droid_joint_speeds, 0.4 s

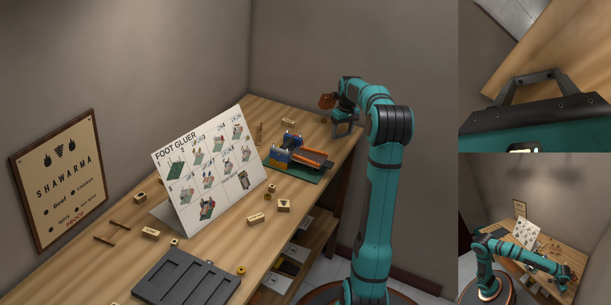R joints 62 12 99 0 69 -28, 394 -617 14, 0 0 -100, 55 84 0, 75. Base. Camera -43 1081 1110, 41 -70 -58, -86 -51 2

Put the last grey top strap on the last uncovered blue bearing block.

[0.00, -0.01, -0.04, 0.00, 0.06, 0.00, 0.42, 0.000, 0.000, 0.000]
